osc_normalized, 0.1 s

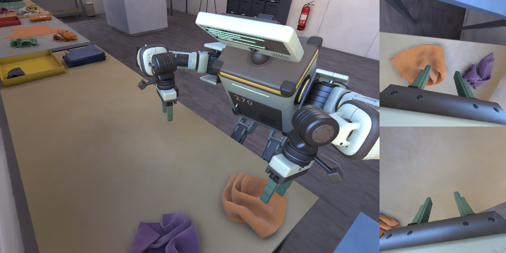R 469 -200 134, 1 0 -100, -45 -89 -1, 54. L 556 281 145, 26 -8 -96, 92 -28 27, 57. Base. Camera 952 337 626, -60 -52 -61, -66 75 0

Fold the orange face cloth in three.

[0.000, 0.000, 0.000, 0.000, 0.000, 0.000, 0.01, -0.103, -0.001, -0.034, 0.009, 0.026, -0.026, 0.03, 0.000, 0.000, 0.000]
